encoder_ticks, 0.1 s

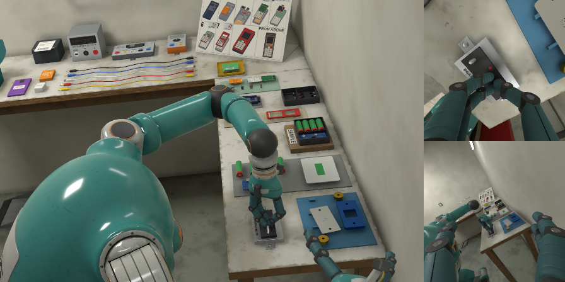R joints 36 60 43 101 -47 85 -106, 442 -342 282, 31 95 -7, 85 -31 -42, 126, tips 0 -75 146, 12 74 147, -12 74 147. L joints 106 53 -65 120 -89 94 39, 415 68 38, 0 -2 -100, 63 -78 1, 0, tips 0 7 145, 12 -9 147, -12 -4 145. Torso joints 357. Base. Camera 100 -1040 995, 15 84 -52, 97 -24 -11
2457,2734,2541,3197,1518,3020,837,126,0,-75,146,12,74,147,-12,74,147,3256,2652,1308,3414,1030,3119,2497,0,0,7,145,12,-9,147,-12,-4,145,357,0,0,2048

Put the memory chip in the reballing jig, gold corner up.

2457,2735,2540,3197,1518,3019,837,126,0,-75,146,12,74,147,-12,74,147,3255,2651,1307,3413,1030,3119,2496,0,0,0,142,12,-1,144,-12,0,144,357,0,0,2048
